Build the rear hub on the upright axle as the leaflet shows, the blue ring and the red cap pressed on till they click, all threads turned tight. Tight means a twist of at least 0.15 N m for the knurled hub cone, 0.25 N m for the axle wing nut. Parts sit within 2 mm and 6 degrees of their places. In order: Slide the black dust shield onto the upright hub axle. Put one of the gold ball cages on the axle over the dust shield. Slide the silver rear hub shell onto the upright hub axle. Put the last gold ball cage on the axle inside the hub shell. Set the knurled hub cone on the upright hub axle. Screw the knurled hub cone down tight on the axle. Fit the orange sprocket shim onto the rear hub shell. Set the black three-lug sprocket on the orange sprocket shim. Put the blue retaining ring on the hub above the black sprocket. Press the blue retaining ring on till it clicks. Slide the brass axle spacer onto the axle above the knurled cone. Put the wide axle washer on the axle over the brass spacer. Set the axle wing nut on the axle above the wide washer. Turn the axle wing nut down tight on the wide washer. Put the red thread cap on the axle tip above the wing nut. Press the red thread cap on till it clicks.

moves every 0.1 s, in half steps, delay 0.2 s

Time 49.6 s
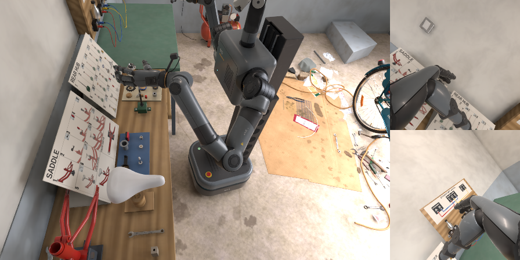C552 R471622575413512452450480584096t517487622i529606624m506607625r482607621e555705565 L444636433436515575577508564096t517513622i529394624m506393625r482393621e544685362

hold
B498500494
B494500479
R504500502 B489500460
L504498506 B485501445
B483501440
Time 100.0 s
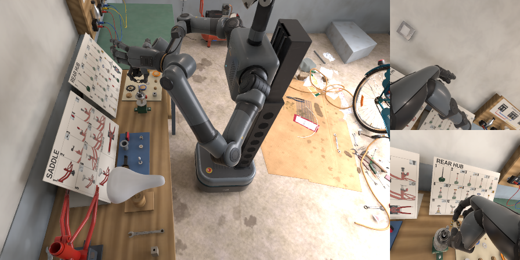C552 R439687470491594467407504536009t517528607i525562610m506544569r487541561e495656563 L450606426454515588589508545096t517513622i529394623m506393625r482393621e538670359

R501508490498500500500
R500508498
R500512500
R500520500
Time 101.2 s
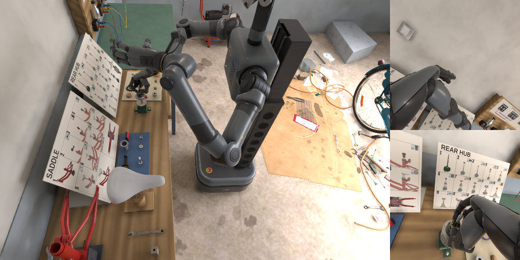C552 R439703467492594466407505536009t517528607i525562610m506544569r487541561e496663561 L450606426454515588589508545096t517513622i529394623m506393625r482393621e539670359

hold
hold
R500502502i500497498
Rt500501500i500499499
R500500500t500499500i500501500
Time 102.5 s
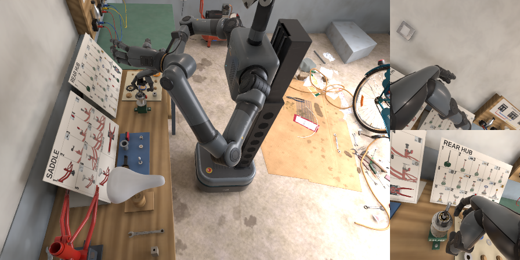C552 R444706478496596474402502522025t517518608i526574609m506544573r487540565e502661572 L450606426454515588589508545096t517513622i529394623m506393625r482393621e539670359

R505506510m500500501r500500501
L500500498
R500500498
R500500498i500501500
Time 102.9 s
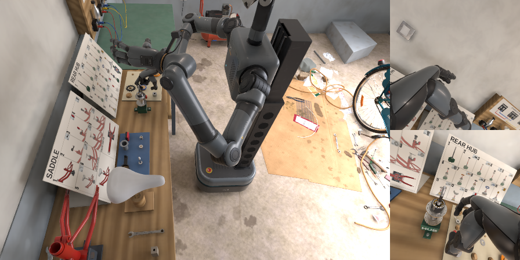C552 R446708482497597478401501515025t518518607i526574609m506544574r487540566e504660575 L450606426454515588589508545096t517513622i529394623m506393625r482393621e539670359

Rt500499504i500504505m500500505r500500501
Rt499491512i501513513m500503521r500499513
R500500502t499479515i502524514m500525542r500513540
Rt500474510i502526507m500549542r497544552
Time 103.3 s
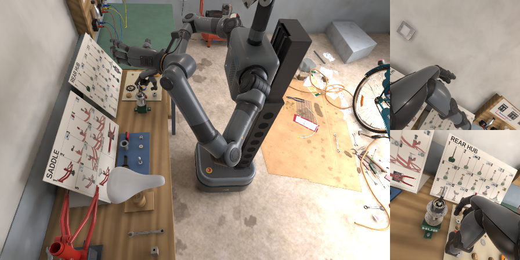C552 R446708482497597478401501515030t517516612i527580616m506543582r487540570e504660575 L450606426454515588589508545096t517513622i529394623m506393625r482393621e539670359

Rt500479503m500558527r495560540
Ri501506499r496549515
Rt500495499i500502500m500520500r498528500
Rm500506499r499513498
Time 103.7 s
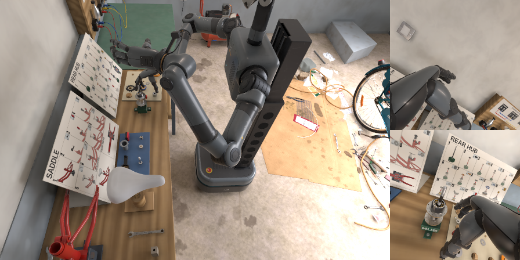C552 R446708482497597478401501515096t517489622i529605623m506601625r483594623e504660575 L450606426454515588589508545096t517513622i529394623m506393625r482393621e539670359

Rt500502501i499492502m500498500r500501499
R501498508t500508502i499488502m500491500r501491499
R503496516500498500500t500512502i499488501m500488500r501490499e507486513
R506498523502494500500t500513501i499490500m500488500r501490499 Le494506506
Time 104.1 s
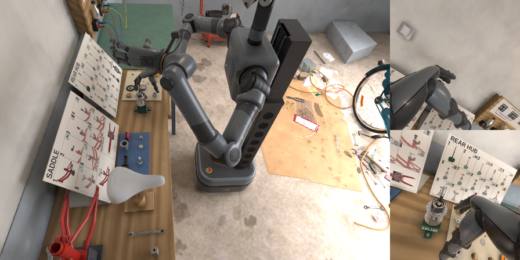C552 R446708482497597478401501515094t517490623i528599625m506603625r483600622e505660575 L450606426454515588589508545096t517513622i529394623m506393625r482393621e539670359

R508502527506490498500i499490499m500488500r501488500
R510512527508486499500i499490500m500488500r501487500 L500498502
R514520525510484501500t500504499i499489500m500488500r501488500
R516528521510484501500t500509499i499488500m500488500r501488500
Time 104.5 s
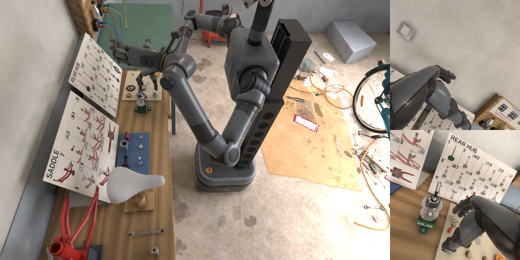C552 R448709488499598481400501508066t517503624i527585625m506587625r484586621e508657580 L450606426454515588589508545096t517513622i529394623m506393625r482393621e538670360

R517532517510482499500t500510500i499494500m500490500r500495500
R515534513510484499500t500510500i500495500m500495500r500495500
R513532511508486501500i500499500m500499500
R511526511506488500500t500507499i499493499m500497499
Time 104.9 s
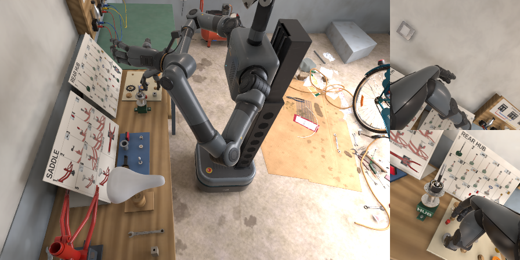C552 R451715492501599489400500496045t517513624i526575625m506574625r485576621e510657583 L450605426454515588589508545096t517513622i529394623m506393625r482393621e538670360

R509520509506490500500t500501500i500499500m500498500
R506510506504494500500t500504500m500499500
Rt500511498i500496499m500497499
Rt500502500i500501500m500501500
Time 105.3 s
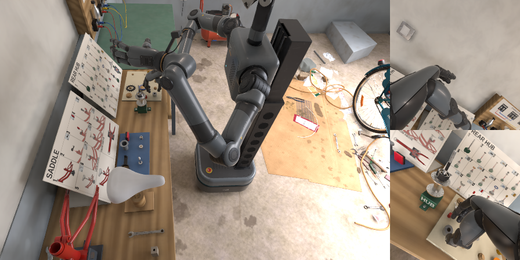C552 R453720494501600493401500489038t517518624i526572625m506573624r485574621e512658584 L450606426454515588589508545096t517513622i529394623m506393625r482393621e538670360

Rt500499500i500501500m500501500
R500502500t500496501
R500510498
R502520498
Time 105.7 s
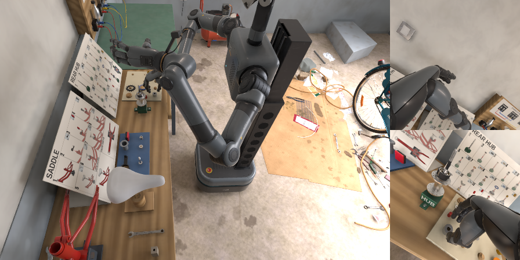C552 R453720494501600493401500489035t517521623i526572625m506573624r485574621e512658584 L450606426454515588589508545096t517513622i529394623m506393625r482393621e538670360

R500526498
R500526498
R500522498
R500518500e498502498
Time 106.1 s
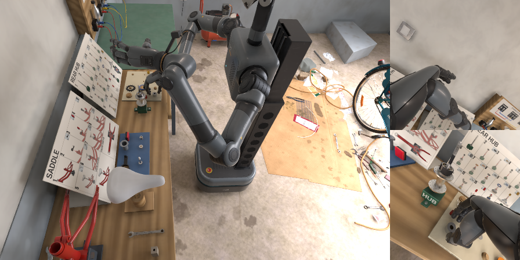C552 R453725494501600493401500489036t517520624i526573625m506573624r485574621e512661583 L450606426454515588589508545096t517513622i529394623m506393625r482393621e538670360

R500510500
hold
hold
hold
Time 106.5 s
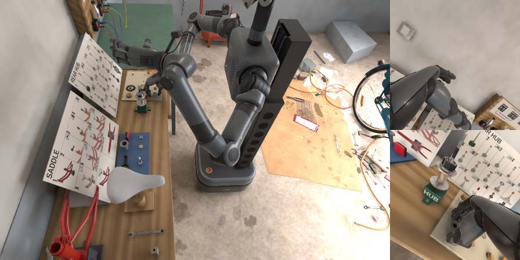C552 R453727493501600493401500489036t517520624i526573625m506573624r485574621e512661583 L450606426454515588589508545096t517513622i529394623m506393625r482393621e538670360

Rt500506500i500495500m500496500r500495500
hold
Ri500495500m500496500r500495500
Rt500505500i500495500m500496500r500495500
Rt500499500i500495500m500496500r500495500
Ri500495500m500496500r500495500
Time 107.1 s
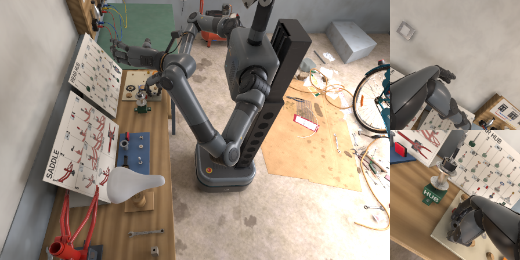C552 R453727493501600493401500489026t517525624i525567625m506569624r485568621e512661583 L450606426454515588589508545096t517513622i529394623m506393625r482393621e538670360

Ri500495500m500496500r500495500
Ri500500499m500496500r500495500
Ri500501500m500496501r500495500
Rm500496500r500495500
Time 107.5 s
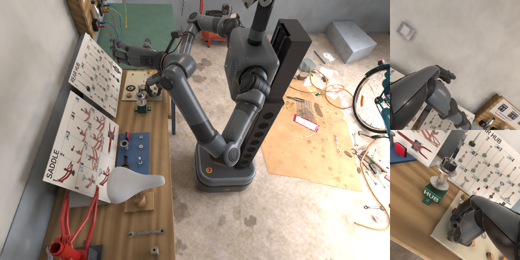C552 R453727493501600493401500489023t517524624i525562625m506564624r486562621e512661583 L450606426454515588589508545096t517513622i529394623m506393625r482393621e538670360

Rt500503500m500500499r500498500
Rt500508499i500497499m500500499
Rt500507499
Rt500506499i500497499m500497499r500499500
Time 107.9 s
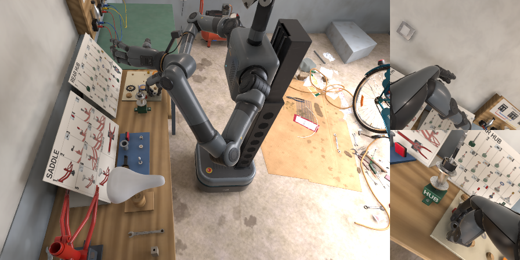C552 R453727493501600493401500489022t517524624i525564625m506562624r486557621e512661583 L450606426454515588589508545096t517513622i529394623m506393625r482393621e538670360

Rt501506499i500496499m500496499
Rt501507498
Rt501508498
hold
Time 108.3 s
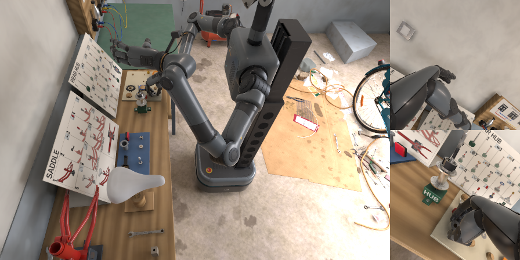C552 R453727493501600493401500489020t517526624i525562624m506563625r487557621e512661583 L450606426454515588589508545096t517513622i529394623m506393625r482393621e538670360

Ri500496499
R500492500m500496499
R500476500500498500500i500495499
R496458496
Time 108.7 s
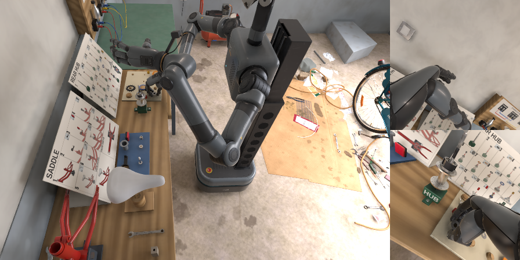C552 R453727493501600493401500489019t517527623i525563624m506563625r487557621e512661583 L450606426454515588589508545096t517513622i529394623m506393625r482393621e538670360

R491446489500496500500t500508498
R486434479500494500500t500509498m500496498
R478422470500492500500
R475416464500490500500e470462476
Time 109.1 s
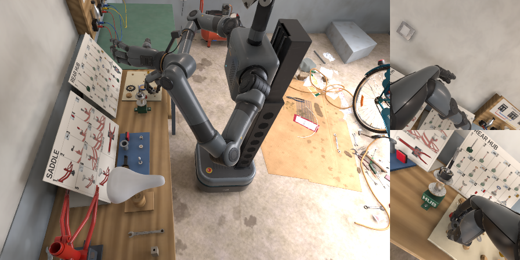C552 R452718492501600493401500486019t517527623i525562625m506562625r487557621e510656582 L450606426454515588589508545096t517513622i529394623m506393625r482393621e538670360

R471414460500490500500e468456473
R469414458500490500500t501509498
R469418456500490500500
R469424458500492500500
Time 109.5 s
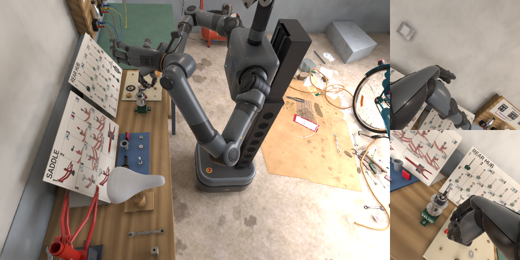C552 R446700484502600493402500479019t517527623i525562625m506562625r487557621e503648577 L450606426454515588589508545096t517513622i529394623m506393625r482393621e538671360

R473436460500494500500
R475450464500494500500t501510498
R478462470500494502500i500495499
R485476481
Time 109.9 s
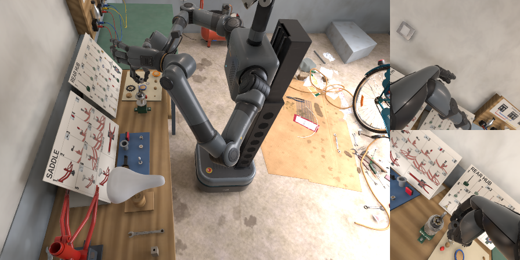C552 R440685475503600493404501473019t517527623i525562625m506562625r487557621e497643569 L450606426454515588589508545096t517513622i529394623m506393625r482393621e538670360

R495490492i500494498
R498498498500500500500
hold
hold
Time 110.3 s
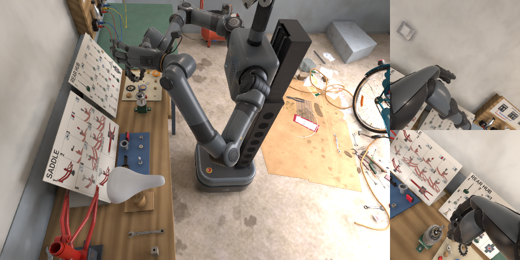C552 R438681471502600493404500471019t517527623i525562625m506563625r487557621e496642566 L450606426454515588589508545096t517513622i529394623m506393625r482393621e538670360

hold
R505502490500500498500t501507499i500497499m500496499
R509504483
R510506479502500498500
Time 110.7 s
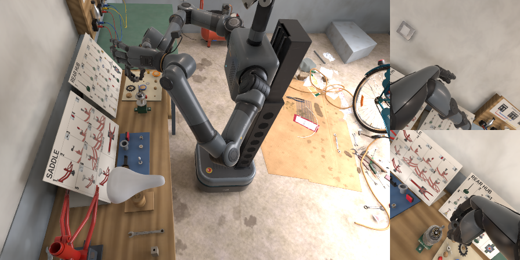C552 R438681471503600493404501471019t517527624i525562624m506563625r487557621e495642566 L450606426454515588589508545096t517513622i529394623m506393625r482393621e538670360

R510506481502500498500i500496499
R505506488 L502500498
R502508498500500498500 L502500500
R502514502 L500500502
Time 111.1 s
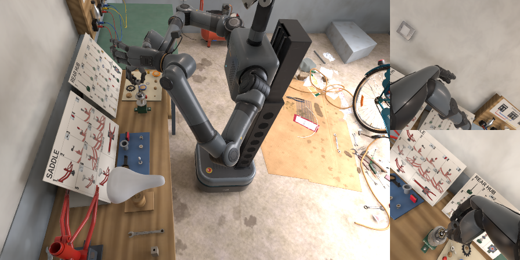C552 R440683467504600494404502471019t517527624i525562624m506562625r487557621e494643562 L450606426454515588589508545096t517513622i529394623m506393625r482393621e538671360

R502520500t500508498
R500532500e500508500
R500540500t500509498i500495499
R502542500
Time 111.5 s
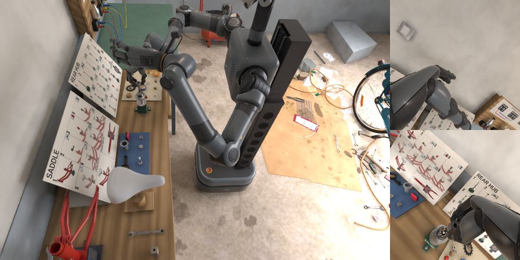C552 R439687467505600495404503471019t517527624i525562625m506562625r487557621e494645562 L450606426454515588589508545096t517513622i529394623m506393625r482393621e538670360

R502540500
R502536500t501510497
R502526500i500494498m500495498
R502514500
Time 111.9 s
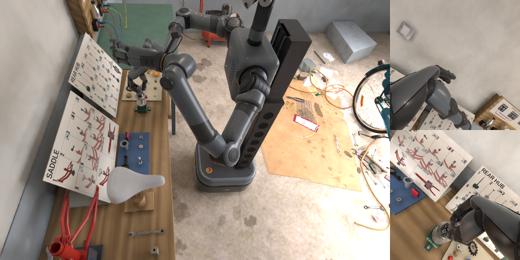C552 R440696467505600494404503471018t516527624i525562625m506563625r487557621e494649563 L450606426454515588589508545096t517513622i529394623m506393625r482393621e538671360

hold
hold
R502500500
Rt501507499i500496499m500496499
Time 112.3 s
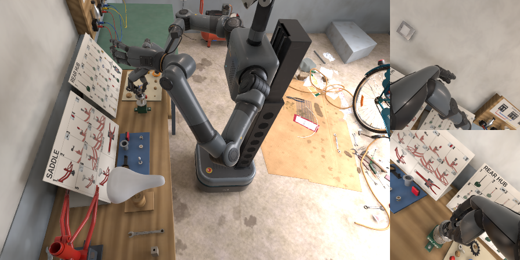C552 R439698467505600494404503471018t517528623i525562625m506563625r487557621e494650563 L450606426454515588589508545096t517513622i529394623m506393625r482393621e538671360

Rt500502500i500498500m500499500
Rt500499500i500501500m500501500r500501500
Rt500499500i500501500r500502500
Rt500498500i500502500m500502500r500503500
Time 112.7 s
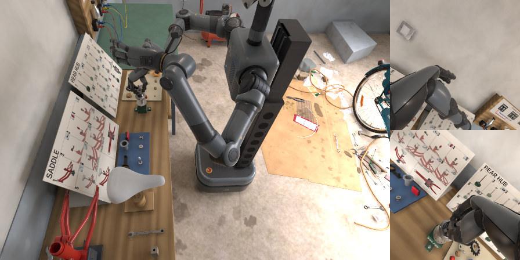C552 R439698467505600494404503471021t516527623i525564625m506565625r487557621e494650563 L450606426454515588589508545096t517513622i529394623m506393625r482393621e538671360

Rt500498500i500502500m500502500r500503500
Rt500495500i501507500m500507500r499507500
Rt500497500m500507499r499509500
Rm500504499r499510500
hold
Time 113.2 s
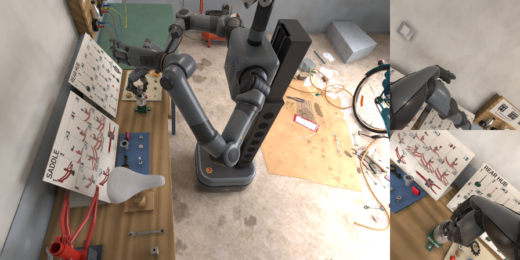C552 R440698467505600494404503471031t516523623i526570625m506571625r486564621e494650563 L450606426454515588589508545096t517513622i529394623m506393625r482393621e538671360

R496500500m500499500
R478498494
R461498487
R474498472t501501500
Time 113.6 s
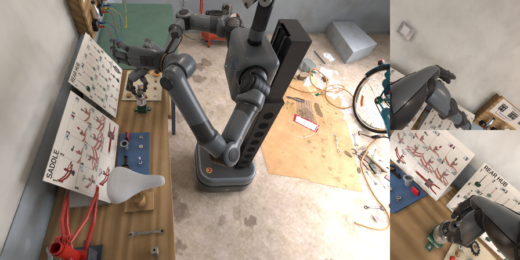C552 R438698466505600494404503471034t516521624i526571625m506572625r485571621e494650562 L450606426454515588589508545096t517513622i529394623m506393625r482393621e538671360

R497498462t502509500
R523500456t502515499e492498477 L496502496
R543502463t501512499e495500486
R555500490t500503500e503502508
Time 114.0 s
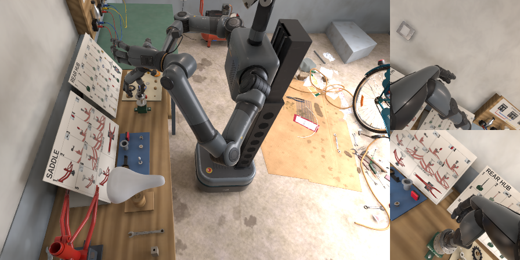C552 R437697459505600494404503471034t517521624i526571625m506571625r485571621e491650555 L450606426454515588589508545096t517513622i529394623m506393625r482393621e538670360

R553498518t500498500e512500531
R527498542 L502498506
R502502552
R490504557
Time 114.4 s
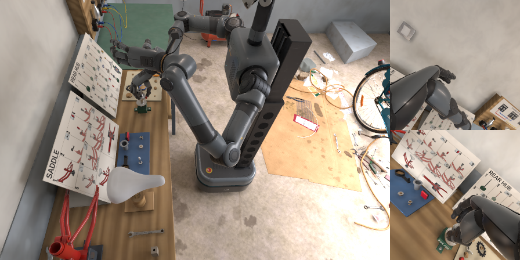C552 R446697460504600494405502470032t517523624i526571625m506571625r484582622e493650560 L450606425454515588589508545096t517513622i529394623m506393625r482393621e538671360

R489504559r501487498
R487504565m500490498r501490498
R480504555i500496499m500486497r500498500
R458504525i499487498r500502501 L502498506
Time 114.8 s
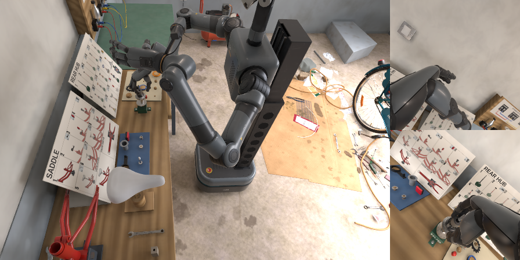C552 R443697470504600494405502470040t517523623i527582626m506576626r485569620e497649568 L450606425454515588589508545096t517513622i529394623m506393625r482393621e538670360

R441502481i499488498m500499500e477498460 L502498502
R458500453i500498500m500502501r500502500e470498446
R487500439i500501501m500503501e476502450 L499502490
R508500442e483504461 L502500494
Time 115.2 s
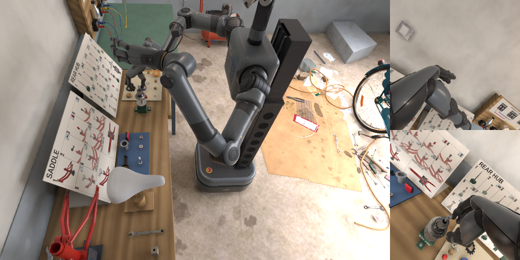C552 R434698470505600494404503471030t516522624i525568624m506569624r485571621e495649563 L450606427455515588589508545096t517513622i529394623m506393625r482393621e538670360

R521498441498498502500i500501500
R535498440t512513500 L500500494
R542500451t510516500 L497502488
R551502488t503505500
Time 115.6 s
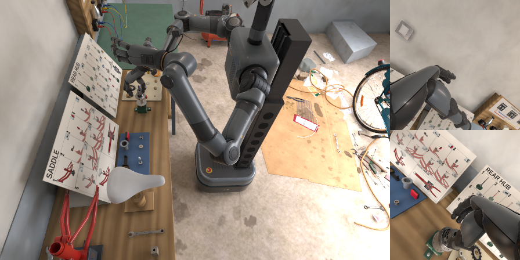C552 R438697460505600494404503471035t516519624i526570625m506571625r485571621e491650555 L451605426454515588589508545096t517513622i529394623m506393625r482393621e538670360

R550500524t499500500 L501500508
R526498548498502500500t498497500 L503498514
R502500552t498498500
R487504559e519488542 L498498502500502500500
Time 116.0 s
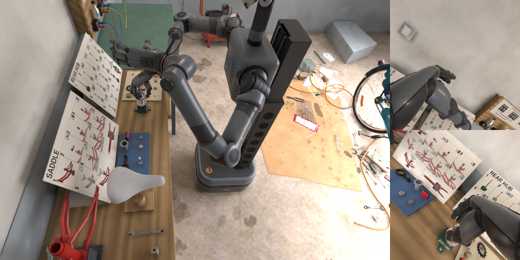C552 R446697460504600493405502470031t518524624i526571625m506571625r484581622e493651559 L451606425454515588589508545096t517513622i529394623m506393625r482393621e538671360

R487504561r501488498 L500498506
R485504567m500490498r501489498
R480504557m500487497r500498500
R458504525i499488499
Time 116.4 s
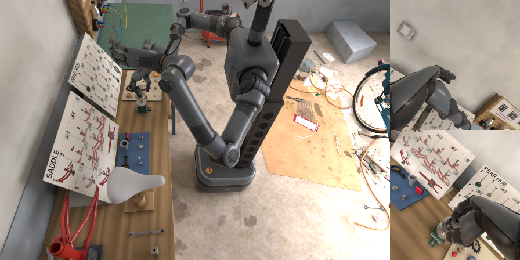C552 R443697470504600493405502470039t517523624i527581625m506576626r485570620e497649568 L450606425455515588589508544096t517513622i529394623m506393625r482393621e538670360

R443502482i499489499m500499500r500503501 L502500500
R458500451i500498500m500502501 L499502492
R487500439502500500500i500501500r500501500 L499502488500498500500
R508498442e479500454 L504498494
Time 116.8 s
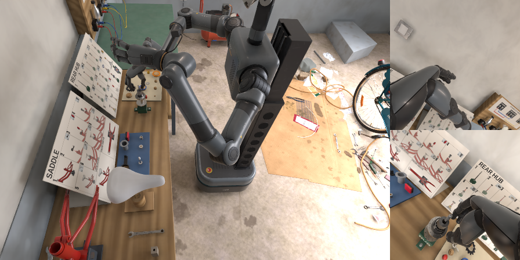C552 R434698470505600494404503471030t516522624i525569624m506569624r485571621e495649563 L450606427455515588589508544096t517513622i529394623m506393625r482393621e537671360

R523498442t508506500e483498461
R535498440t512512500
R542500451t511516499 L497504486
R551502486t503505500 L496502494
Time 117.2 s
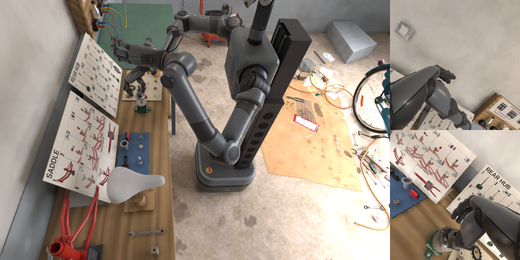C552 R438698460505600494404503471034t516520624i526571625m506571625r485571621e491650555 L451605426455515588589509545096t517513622i529394623m506393625r482393621e538671360

R552500524t499499500 L499498508
R526498550 L501496514
R500500554
R485504561 L500500504500502500500
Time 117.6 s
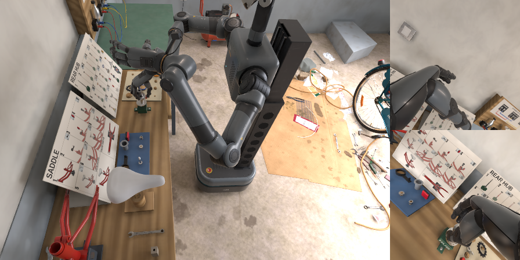C552 R446697460504600494405502470031t518523623i526571625m506571625r484582622e493650559 L450606425454515588589509545096t517513622i529394623m506393625r482393621e538670360

R487504561r501488498
R485504567m500491498r501489498e521488540
R485502559m500487497r500497500e518486531
R491504539i499488499r500501501
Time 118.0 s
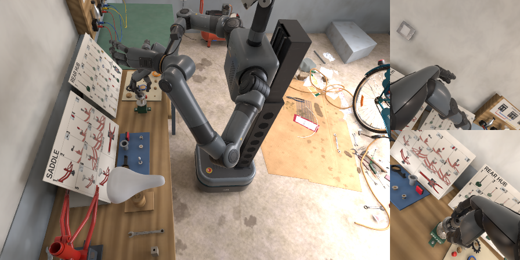C552 R443697470504600494405502470039t517523623i527581625m506576626r485570620e497649568 L450606425455515588589508544096t517513622i529394623m506393625r482393621e538670360

R499502512i499489499m500499500
R498500498i500498500m500502501r500502500 L500502494
R498500494i500501500 L501502490500498500500
R498500494
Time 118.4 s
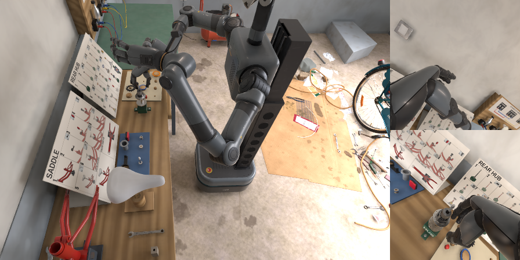C552 R442698476504600494404503471030t517523623i526569624m506570624r485571621e499648571 L450606426455515588590509544096t517513622i529394623m506393625r482393621e537671360

hold
hold
R502500500i500502500
hold
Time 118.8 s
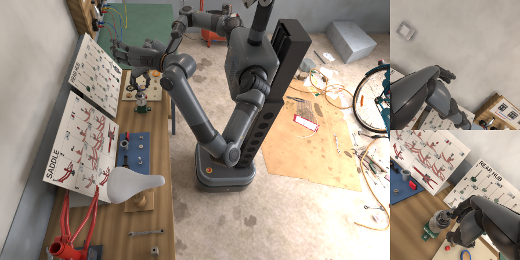C552 R441698475505600494404503471031t517523623i526570624m506571625r485571621e498648570 L450606426455515588589509545096t517513622i529394623m506393625r482393621e538670360

R483500491 L500500500
R452500476
R449500462
R474500452 L498500500
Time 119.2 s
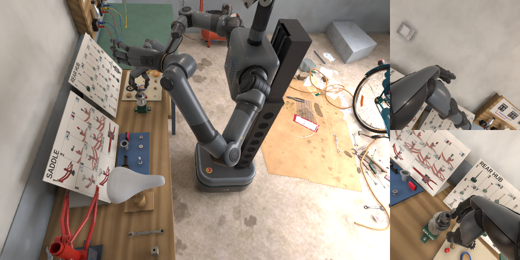C552 R437698473505600494404503471032t517523623i526571624m506571625r485571621e496649566 L451606426454515588589509545096t517513622i529394623m506393625r482393621e538670360

R500500450i500499500
R514498445
R527498440t510510501e487498467
R541498441t513516501 L499502488
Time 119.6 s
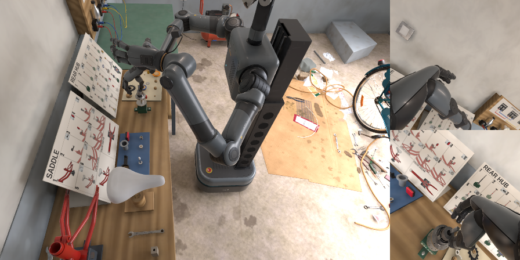C552 R435698465505600495404504471044t507510623i526571624m506571625r485571621e492650558 L450605427455516588589509544096t517513622i529394623m506393625r482393621e538670360

R549502468t507512500 L497504488
R554502508t501502500 L500500500
R541500539t498498500 L501496512
R512498551
